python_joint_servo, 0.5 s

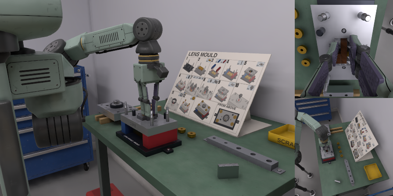R joints -75 111 57 131 52 99 28, 513 4 963, -1 0 -100, -100 6 1, 20. Torso joints 569. Base. Camera 76 -605 1188, 56 79 -24, 81 -58 -4
arm.servo_j([-1.310, 1.930, 0.997, 2.286, 0.916, 1.729, 0.491])
arm.gripper.move(0.020)
torso.move(0.569)
base.move(0.000, 0.000, 0.000)

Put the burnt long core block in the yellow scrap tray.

arm.servo_j([-1.311, 1.928, 0.998, 2.288, 0.917, 1.728, 0.491])
arm.gripper.move(0.000)
